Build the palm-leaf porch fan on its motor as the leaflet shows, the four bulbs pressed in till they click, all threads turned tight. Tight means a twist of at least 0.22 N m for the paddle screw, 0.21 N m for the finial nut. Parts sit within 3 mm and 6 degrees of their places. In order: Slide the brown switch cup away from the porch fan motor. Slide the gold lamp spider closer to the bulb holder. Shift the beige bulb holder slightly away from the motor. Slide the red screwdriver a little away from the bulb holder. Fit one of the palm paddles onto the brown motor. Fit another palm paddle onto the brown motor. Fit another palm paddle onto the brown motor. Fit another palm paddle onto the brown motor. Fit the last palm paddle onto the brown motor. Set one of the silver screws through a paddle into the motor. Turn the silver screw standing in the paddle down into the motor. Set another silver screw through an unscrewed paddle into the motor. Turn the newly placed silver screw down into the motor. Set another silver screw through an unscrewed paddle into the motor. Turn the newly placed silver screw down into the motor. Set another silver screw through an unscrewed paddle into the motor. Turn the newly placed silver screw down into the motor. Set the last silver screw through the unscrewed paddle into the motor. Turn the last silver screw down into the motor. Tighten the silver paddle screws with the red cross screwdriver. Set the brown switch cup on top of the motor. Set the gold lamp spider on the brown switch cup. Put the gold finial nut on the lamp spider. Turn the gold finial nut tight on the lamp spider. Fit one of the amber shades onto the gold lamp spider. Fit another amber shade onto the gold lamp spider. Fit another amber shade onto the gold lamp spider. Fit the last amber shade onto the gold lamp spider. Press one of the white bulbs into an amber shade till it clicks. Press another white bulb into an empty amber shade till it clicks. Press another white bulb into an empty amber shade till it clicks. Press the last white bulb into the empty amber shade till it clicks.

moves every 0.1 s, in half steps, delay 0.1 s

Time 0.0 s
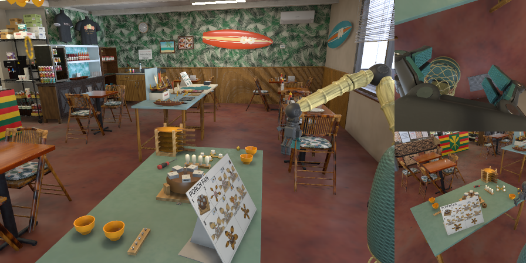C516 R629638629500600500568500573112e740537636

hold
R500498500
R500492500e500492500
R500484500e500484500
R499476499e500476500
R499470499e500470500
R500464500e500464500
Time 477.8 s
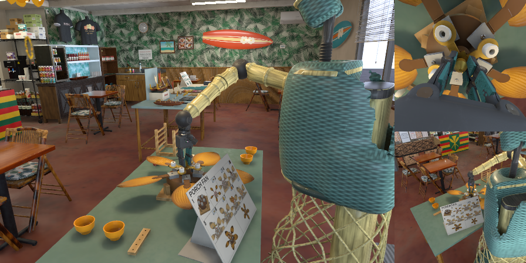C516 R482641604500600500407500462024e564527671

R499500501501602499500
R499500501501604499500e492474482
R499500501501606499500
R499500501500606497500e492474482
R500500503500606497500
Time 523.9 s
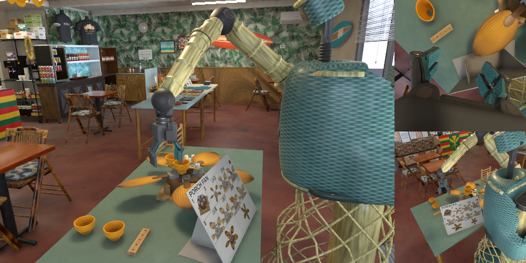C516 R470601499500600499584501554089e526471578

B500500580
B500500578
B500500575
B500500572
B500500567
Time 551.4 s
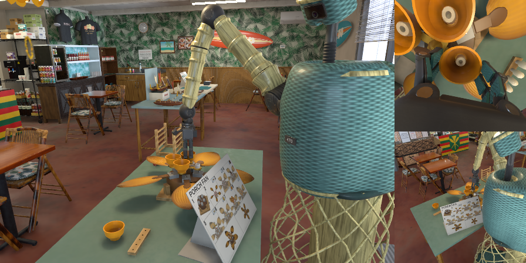C516 R486635619500600499498501600080e521462625

hold
hold
hold
R500500497501500499509
hold
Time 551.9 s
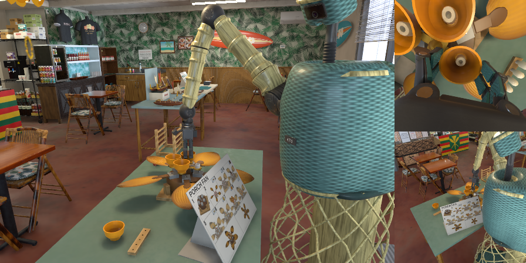C516 R486635619500600499498501600080e521462625

hold
hold
R501498501
hold
hold
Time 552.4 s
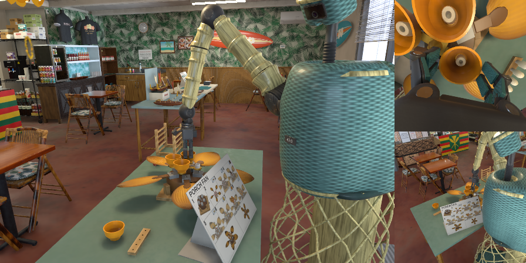C516 R486635619500600500498500600089e521462625

hold
R501480499e523488511
R501460499e546476515
R501442499e559466516
R501438499e563466515
R500450500e551472512
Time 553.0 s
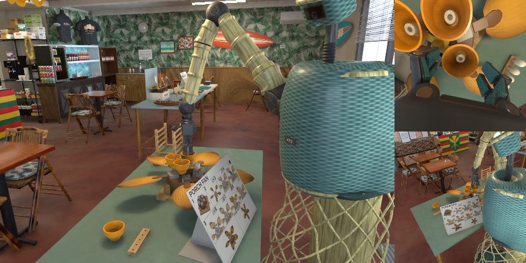C516 R486626619500600499498501600089e532456628

R500468500e534484507
R500484500e516492504
Re504498501
hold
hold
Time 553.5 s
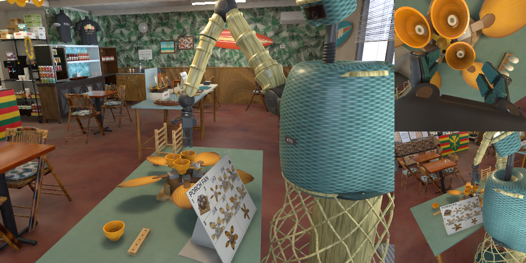C516 R486620619500600500498500600089e537454629

hold
B500500492
B500500478
B500500462
R504500504 B500500450
B500500440
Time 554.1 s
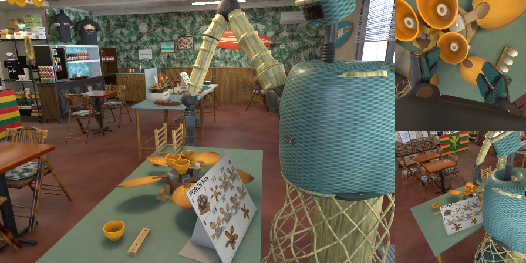C516 R494620631501600500506500600089e548454639

R503498500 B500500432
B500500430
B500500431
B500500437
B500500445
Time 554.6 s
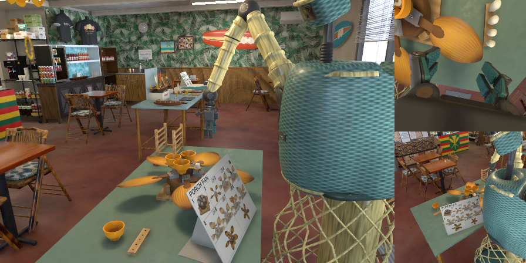C516 R524620663500600499531501595089e579454657

B500500456
B500500470
R497500497 B500500486
R493500496
hold
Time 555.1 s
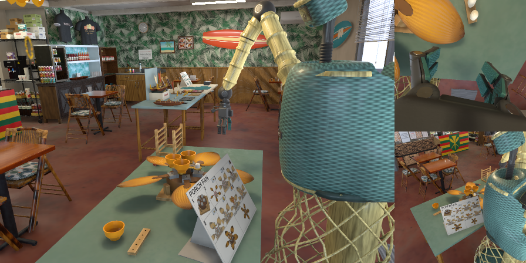C516 R541620675500600499542501591089e591454662

hold
R503498500
hold
hold
R491478489500500500513
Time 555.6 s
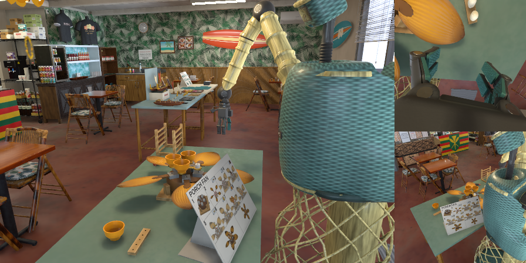C516 R540620675500600499542501591089e590454661

R482456475500498500500e510472466
R464456447500494500500e480468446
R442468419500492500500e454476441
R427488405500490500500e437488447
R424502402500490500500e428498452
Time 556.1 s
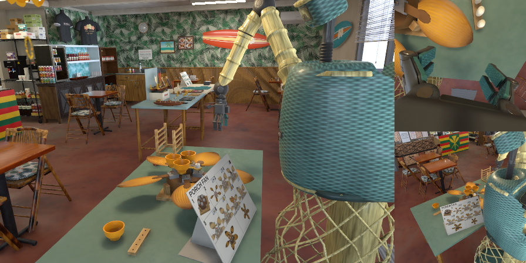C516 R530611661500600500538500592102e583447648

R426512401500490500500e422506455
R427514399499488501500e423510456
R427514399499486501500
R426514398499486501500
R424514399497488500500
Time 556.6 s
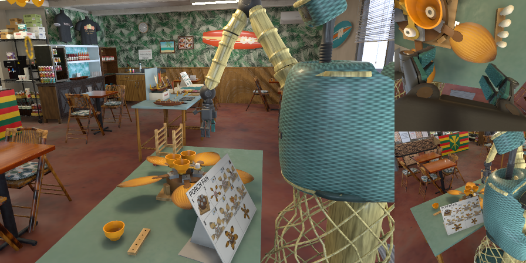C516 R510614634501600501527499596102e560449632

R426514401497488500500
R426514401497486503500
R426514401497486503500
R426514398499488501500e442528454
R424514399499488501500
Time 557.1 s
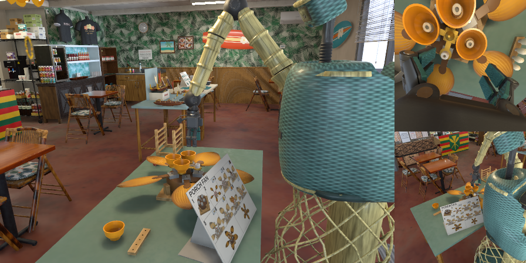C516 R490618607501600500516500599102e543455617

R423516401499486501500
R423514401499486501500
R426514401499488501500
R427514399499488501500
R427514402499488501500
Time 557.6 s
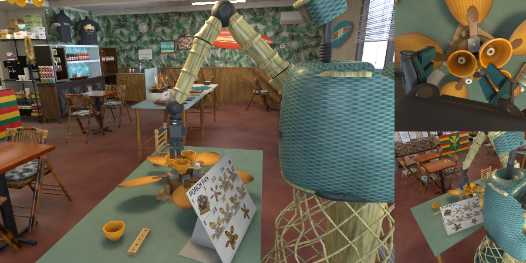C516 R470622580501600501504499600102e528464601

R423514401499486501500
R424514402499486501500e453546456
R426514401499488501500e455550458
R427514402499488501500
R427516402499488501500
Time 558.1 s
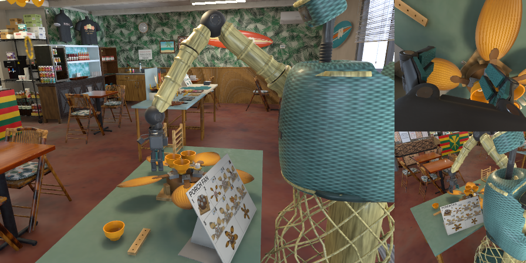C516 R449626552501600500491500600102e515478586

R426516401499488501500
R424518402499488501500e459568456
R426524404500486503500e456576459
R427534408500486503500
R432548409497486503500
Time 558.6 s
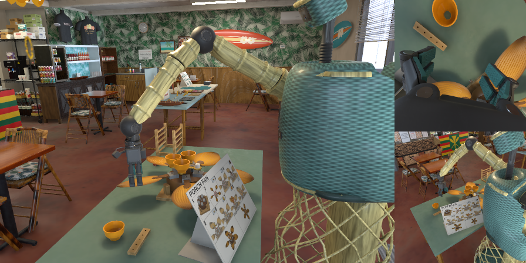C516 R429631526501600501479499598102e504497573

R436564413497486503500
R445582430500486503500
R456596445500488503500
R472602463500492503500
R484598479500494503500
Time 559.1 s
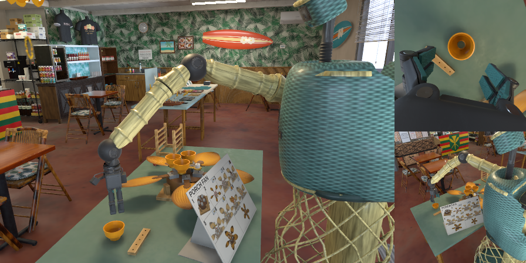C516 R415652506501600500467500595102e495527558

R491572495
R496546502
R499520504
R500506503499500501500
hold
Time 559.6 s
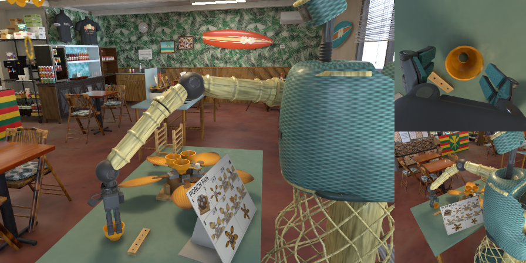C516 R413666504500600500466500594102e494537556

hold
R501500501
hold
R499504504
R495514512
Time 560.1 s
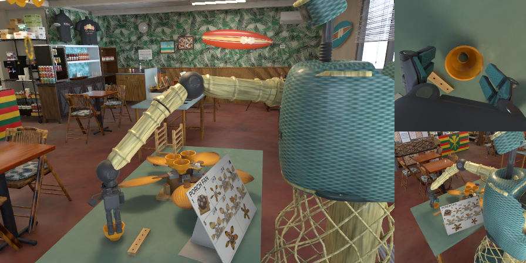C516 R413666504500600500466500594102e494537557

R493520513e496520510
R496518507e496518507
R500510500e499510501
R501504499e498504496
Re500502497
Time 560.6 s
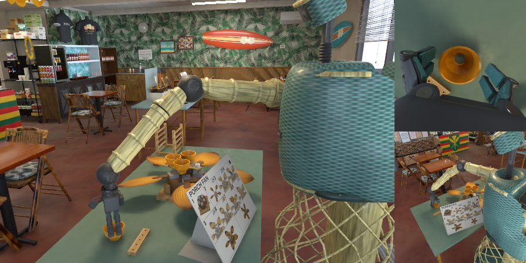C516 R412670506500600500466500594102e493540558

R500500500501500501477
hold
hold
R500498500
hold
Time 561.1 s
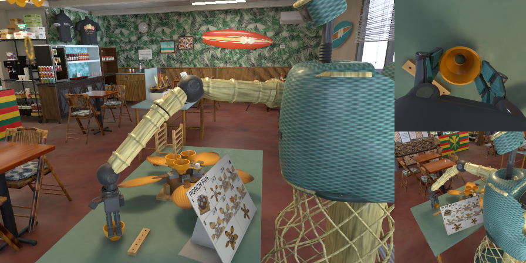C516 R412670506499600501466499594080e493540557

hold
hold
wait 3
R500500503
hold
hold
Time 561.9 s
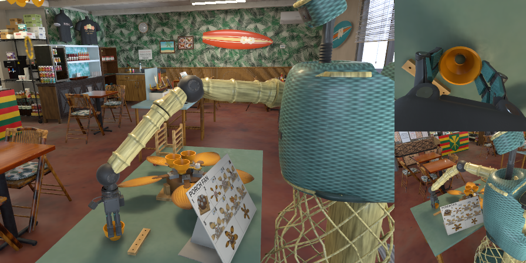C516 R412670507500600500466499594080e493540557

hold
R501482499
R501460501500502500500
R504430507
R513410512500504500500e509420522
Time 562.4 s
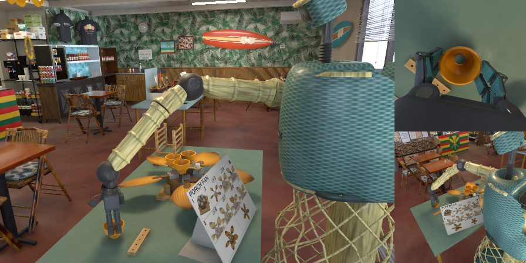C516 R412664507499600500466499594080e494533558

R525398526500510500500
R538398541499514499500
R551406556500514497500
R560416567501516499500
R569432575501516499500
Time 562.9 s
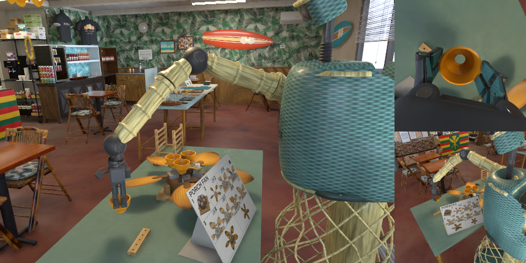C516 R422639517499600500476500597080e502502568

R575442581500514497500
R577456585500512497500e542418561
R578462589500512497500e545422561
R582468591501514499500e547428555
R582470588501514499500e551432551
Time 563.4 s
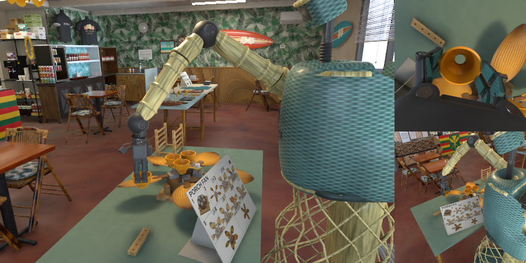C516 R443625540499600500489500599080e515478583

R582470588500514497500
R582470588500514497500
R582470591501512499500
R582470591501512499500
R582472588501512499500
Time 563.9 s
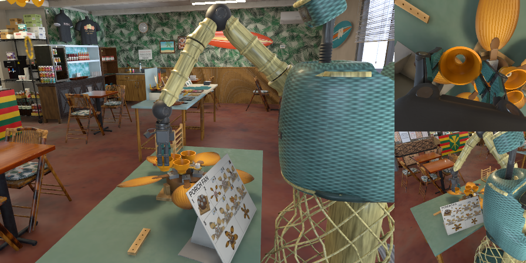C516 R465617563499600500502500600080e530462597

R582474591501512499500e560454553
R582480591501512499500e558460555
R582488591501514499500
R582506588501516499500
R576526582501516499500
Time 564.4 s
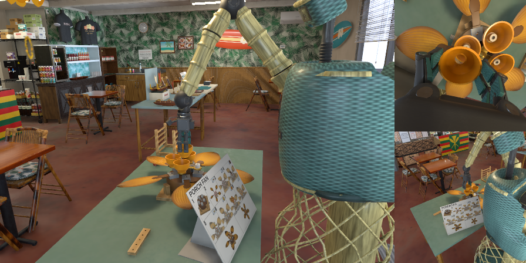C516 R487613588499600500514500599080e546451610

R557552562501514499500
R537568540501510499500
R516560518
R504540504501502499500
R503518500
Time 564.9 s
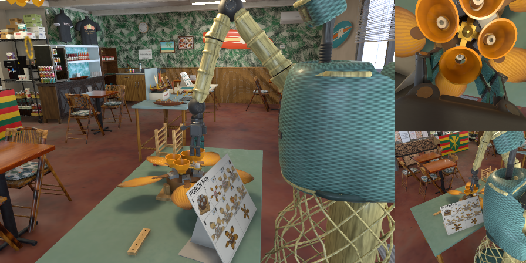C516 R498627600499600500523500597080e538457610

hold
hold
hold
hold
hold
